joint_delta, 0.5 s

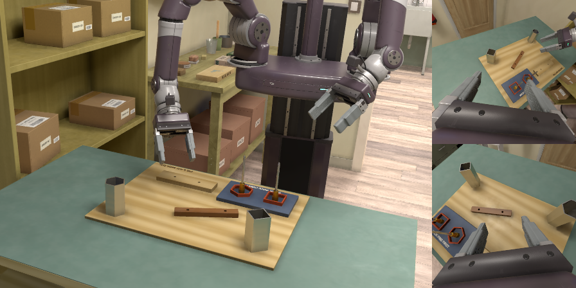R joints 39 35 44 95 104 42 7, 437 -310 998, 60 36 -72, 52 -85 1, 74. L joints 3 -2 49 116 109 41 22, 410 70 1145, 47 -59 -66, -79 -62 0, 94. Torso joints 876. Camera 1643 23 1544, -91 -17 -37, -21 98 6

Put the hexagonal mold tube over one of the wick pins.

R527605388377461454684500
